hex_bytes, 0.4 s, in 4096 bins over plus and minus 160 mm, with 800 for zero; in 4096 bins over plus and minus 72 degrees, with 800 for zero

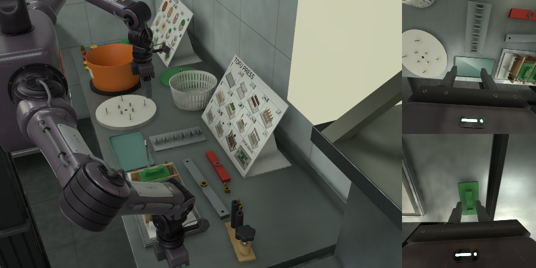R -90 963 728, 0 100 0, 43 0 -91, 32. L -213 778 1370, 0 100 0, 35 0 -94, 56. Base. Camera 1008, -1 58 81, 100 2 0

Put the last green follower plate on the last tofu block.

7FF7FA8F68007FA800B5C8008008008008008007CA800800800
